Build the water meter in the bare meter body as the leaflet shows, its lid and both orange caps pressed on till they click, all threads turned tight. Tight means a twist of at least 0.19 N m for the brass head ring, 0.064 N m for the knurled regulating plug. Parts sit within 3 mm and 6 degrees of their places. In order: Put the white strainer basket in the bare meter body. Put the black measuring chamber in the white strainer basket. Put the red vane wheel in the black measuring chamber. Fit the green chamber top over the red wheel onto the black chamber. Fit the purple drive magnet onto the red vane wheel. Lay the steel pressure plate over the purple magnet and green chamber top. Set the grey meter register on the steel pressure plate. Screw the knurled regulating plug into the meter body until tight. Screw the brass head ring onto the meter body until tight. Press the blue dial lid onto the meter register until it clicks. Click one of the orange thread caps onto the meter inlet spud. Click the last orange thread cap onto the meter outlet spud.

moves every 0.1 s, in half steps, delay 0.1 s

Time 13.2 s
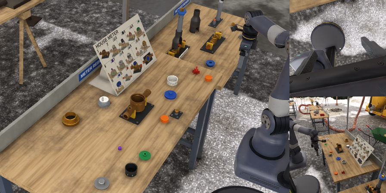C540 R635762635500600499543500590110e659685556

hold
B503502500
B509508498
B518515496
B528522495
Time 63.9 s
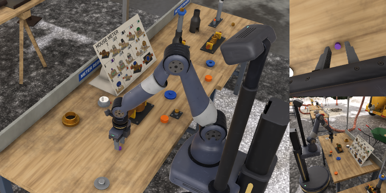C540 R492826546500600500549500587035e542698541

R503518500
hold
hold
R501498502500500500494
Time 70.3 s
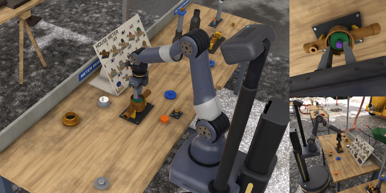C540 R509802608500600500549500587028e560694563

R469492399
R469500396
R469506396
R468508397
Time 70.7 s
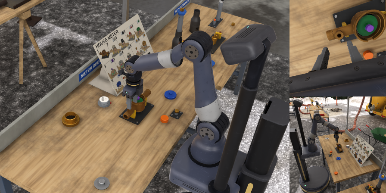C540 R503801586500600501549499587046e561691553

R468508397
R470508398
R469510396
R466512396
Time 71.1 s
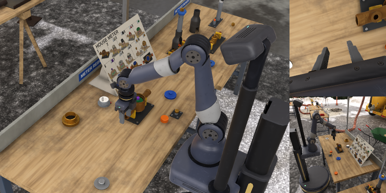C540 R495803564500600501549499587046e559691546

R468514397
R469514399
R469514399
R466514396
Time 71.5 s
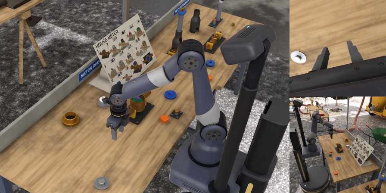C540 R488806541500600501549499587046e554692539

R468512397
R469512399
R469514399
R469516399
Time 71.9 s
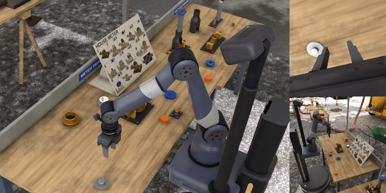C540 R481809518500600501549499587046e547696530

R471520405
R473528413
R483538447
R495542481
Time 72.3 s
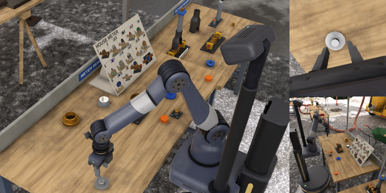C540 R475815498500600502549499587046e538702520

R502526499
hold
R501498502498502501500
hold
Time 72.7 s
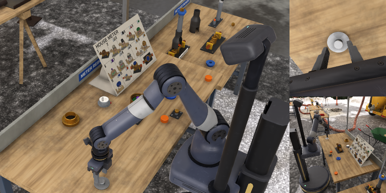C540 R474820497500600501549499587046e535705518

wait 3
R503498503
hold
R503498503
hold
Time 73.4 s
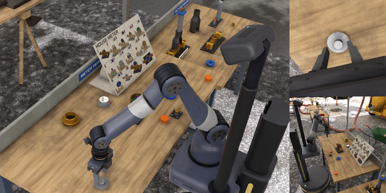C540 R474820498500600501550500587046e535705518

hold
R504512499499498498500
R507524496
R507530496
